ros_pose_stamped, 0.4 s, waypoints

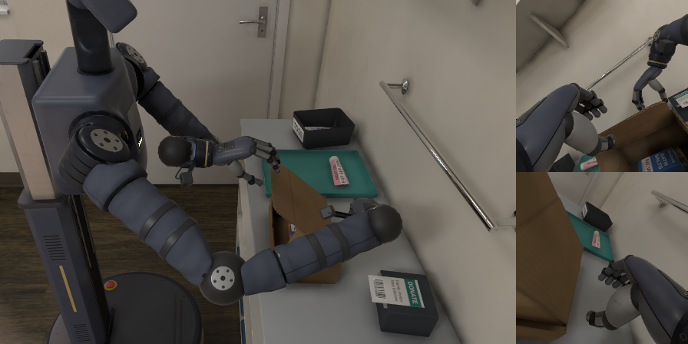R 628 -231 923, 3 24 -97, 32 92 24, 56, tips 15 11 125, 21 82 125, 4 82 125, -12 83 122, -28 84 109. L 426 -134 1026, 74 -5 -67, -67 3 -74, 39, tips 15 -18 125, 21 -72 125, 4 -72 126, -12 -73 122, -28 -71 109. Base. Camera 258 -911 1611, 15 79 -59, 99 -14 6
right_pose: {position: {x: 0.6280, y: -0.2314, z: 0.9226}, orientation: {x: -0.164, y: -0.979, z: -0.123, w: 0.006}}
right_gripper: {position: 0.0557}
right_thumb: {thumb_x: 0.0151, thumb_y: 0.0113, thumb_z: 0.1247}
right_index: {index_x: 0.0213, index_y: 0.0817, index_z: 0.1255}
right_middle: {middle_x: 0.0037, middle_y: 0.0823, middle_z: 0.1253}
right_ring: {ring_x: -0.0123, ring_y: 0.0828, ring_z: 0.1216}
right_little: {little_x: -0.0277, little_y: 0.0845, little_z: 0.1090}
left_pose: {position: {x: 0.4261, y: -0.1336, z: 1.0263}, orientation: {x: -0.628, y: 0.663, z: -0.297, w: 0.278}}
left_gripper: {position: 0.0389}
left_thumb: {thumb_x: 0.0149, thumb_y: -0.0179, thumb_z: 0.1246}
left_index: {index_x: 0.0208, index_y: -0.0718, index_z: 0.1254}
left_middle: {middle_x: 0.0040, middle_y: -0.0719, middle_z: 0.1256}
left_ring: {ring_x: -0.0123, ring_y: -0.0730, ring_z: 0.1216}
left_little: {little_x: -0.0280, little_y: -0.0711, little_z: 0.1092}
base: {forward: 0.0000, left: 0.0000, turn_left: 0.000}

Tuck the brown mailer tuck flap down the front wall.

right_pose: {position: {x: 0.6492, y: -0.1626, z: 0.8770}, orientation: {x: -0.050, y: -0.994, z: -0.092, w: -0.004}}
right_gripper: {position: 0.0556}
right_thumb: {thumb_x: 0.0151, thumb_y: 0.0112, thumb_z: 0.1247}
right_index: {index_x: 0.0212, index_y: 0.0817, index_z: 0.1255}
right_middle: {middle_x: 0.0036, middle_y: 0.0824, middle_z: 0.1252}
right_ring: {ring_x: -0.0123, ring_y: 0.0825, ring_z: 0.1216}
right_little: {little_x: -0.0278, little_y: 0.0854, little_z: 0.1092}
left_pose: {position: {x: 0.4261, y: -0.1335, z: 1.0262}, orientation: {x: -0.628, y: 0.664, z: -0.297, w: 0.277}}
left_gripper: {position: 0.0233}
left_thumb: {thumb_x: 0.0150, thumb_y: -0.0260, thumb_z: 0.1246}
left_index: {index_x: 0.0208, index_y: -0.0636, index_z: 0.1254}
left_middle: {middle_x: 0.0040, middle_y: -0.0623, middle_z: 0.1256}
left_ring: {ring_x: -0.0123, ring_y: -0.0649, ring_z: 0.1216}
left_little: {little_x: -0.0270, little_y: -0.0625, little_z: 0.1093}
base: {forward: -0.0001, left: 0.0000, turn_left: 0.000}
